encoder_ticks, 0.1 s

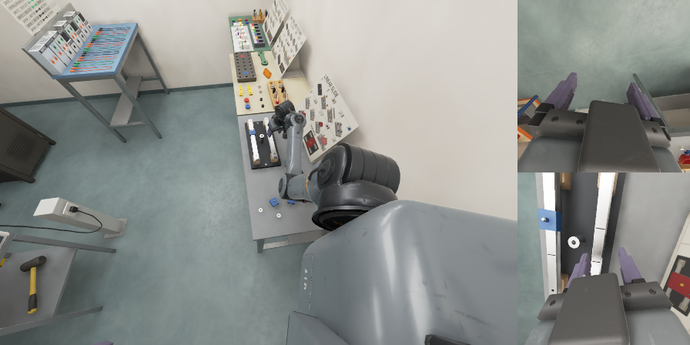R joints 12 14 82 90 -44 -90 10, 236 -735 955, 19 -23 -95, -77 -64 0, 52. L joints 29 -2 14 75 -32 -106 20, 579 274 968, 0 0 -100, 0 -100 0, 94. Torso joints 557. Base. Head -77 60. Camera 174 -65 1673, 11 -49 -87, -98 -22 0
2182,2209,2984,3067,1551,1019,2164,52,2382,2025,2202,2906,1689,841,2272,94,557,0,0,2048,1168,2733

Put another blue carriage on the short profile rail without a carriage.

2184,2209,2983,3067,1551,1019,2165,52,2384,2026,2201,2904,1689,843,2272,94,557,-42,-17,2048,1169,2733
